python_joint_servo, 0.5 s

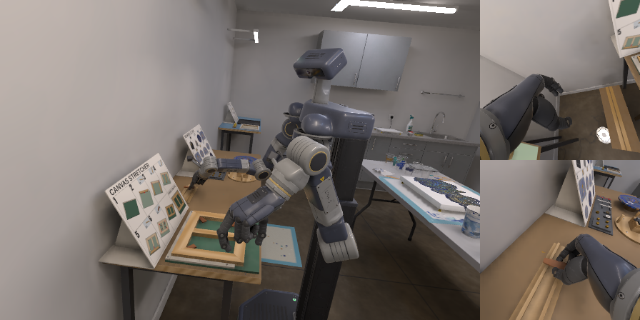R joints 21 32 -53 77 -19 -91 122, 585 -225 36, 46 4 -88, 8 -100 0, 6, tips 15 32 124, 16 60 125, 6 44 67, -10 40 59, -21 40 53. L joints 102 55 -32 106 60 -109 -8, 271 554 281, 1 0 -100, -92 -39 -1, 58, tips 15 -10 125, 23 -83 125, 7 -83 125, -10 -40 66, -22 -39 59. Torso joints 650. Base. Camera 274 1039 626, 4 -95 -31, -99 -7 9
right.servo_j([0.373, 0.565, -0.932, 1.341, -0.332, -1.583, 2.137])
right.gripper.move(0.006)
right.move_thumb(0.015, 0.032, 0.124)
right.move_index(0.016, 0.060, 0.125)
right.move_middle(0.006, 0.044, 0.067)
right.move_ring(-0.010, 0.040, 0.059)
right.move_little(-0.021, 0.040, 0.053)
left.servo_j([1.786, 0.959, -0.566, 1.852, 1.048, -1.895, -0.144])
left.gripper.move(0.058)
left.move_thumb(0.015, -0.010, 0.125)
left.move_index(0.023, -0.083, 0.125)
left.move_middle(0.007, -0.083, 0.125)
left.move_ring(-0.010, -0.040, 0.066)
left.move_little(-0.022, -0.039, 0.059)
torso.move(0.650)
base.move(0.000, 0.000, 0.000)

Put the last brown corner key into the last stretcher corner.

right.servo_j([0.698, 0.445, -1.095, 1.655, -0.178, -1.319, 1.569])
right.gripper.move(0.000)
right.move_thumb(0.015, 0.039, 0.122)
right.move_index(0.016, 0.054, 0.123)
right.move_middle(0.006, 0.044, 0.064)
right.move_ring(-0.010, 0.042, 0.058)
right.move_little(-0.021, 0.040, 0.052)
left.servo_j([1.785, 0.960, -0.566, 1.851, 1.048, -1.895, -0.144])
left.gripper.move(0.059)
left.move_little(-0.021, -0.039, 0.060)
